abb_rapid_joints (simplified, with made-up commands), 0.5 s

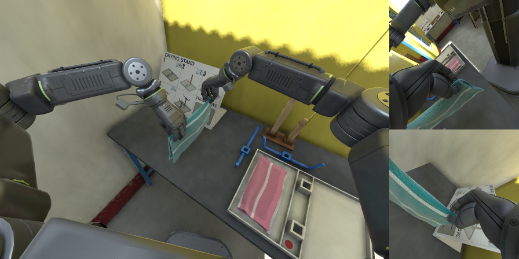R joints 92 18 -90 74 98 -55 -11, 589 44 246, 0 0 -100, 42 91 0, 4, tips 14 34 103, 17 50 105, 3 50 105, -11 45 102, -23 47 92. L joints 92 57 -90 115 124 -71 -61, 392 135 246, 0 0 -100, 42 91 0, 4, tips 13 -34 103, 18 -50 105, 3 -50 105, -10 -45 102, -23 -47 92. Torso joints 748. Base. Camera 130 15 614, 63 12 -77, 19 -98 0
T_ROB_R: MoveAbsJ [91.9,17.7,-89.8,73.9,98.1,-54.8,-11.2], v10, fine, tool0;
T_ROB_R: g_MoveTo 3.5;
T_ROB_R: Set_thumb [14.4,33.7,102.8];
T_ROB_R: Set_index [17.1,49.5,104.7];
T_ROB_R: Set_middle [2.9,50.0,104.7];
T_ROB_R: Set_ring [-10.6,45.2,102.0];
T_ROB_R: Set_little [-23.0,47.4,91.9];
T_ROB_L: MoveAbsJ [92.3,56.6,-89.8,115.1,123.8,-71.5,-61.3], v10, fine, tool0;
T_ROB_L: g_MoveTo 3.8;
T_ROB_L: Set_thumb [13.5,-33.9,103.1];
T_ROB_L: Set_index [18.0,-50.1,105.2];
T_ROB_L: Set_middle [3.1,-50.3,105.0];
T_ROB_L: Set_ring [-10.5,-44.9,102.3];
T_ROB_L: Set_little [-23.5,-46.8,91.7];
Set_torso [748.2];
Set_base [0.0,0.0,0.0];

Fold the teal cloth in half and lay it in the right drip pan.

T_ROB_R: MoveAbsJ [91.8,18.1,-89.8,74.3,98.1,-54.8,-11.3], v10, fine, tool0;
T_ROB_R: g_MoveTo 0.0;
T_ROB_R: Set_thumb [13.5,39.2,100.4];
T_ROB_R: Set_index [17.0,44.3,102.8];
T_ROB_R: Set_middle [3.1,48.5,104.1];
T_ROB_R: Set_ring [-10.6,45.1,102.0];
T_ROB_R: Set_little [-22.6,48.1,91.9];
T_ROB_L: MoveAbsJ [92.3,56.4,-89.9,115.2,123.7,-71.3,-61.1], v10, fine, tool0;
T_ROB_L: g_MoveTo 0.0;
T_ROB_L: Set_thumb [13.5,-41.2,100.6];
T_ROB_L: Set_index [17.4,-43.8,103.0];
T_ROB_L: Set_middle [3.1,-46.8,104.0];
T_ROB_L: Set_ring [-10.4,-44.6,102.2];
T_ROB_L: Set_little [-23.4,-46.4,91.7];
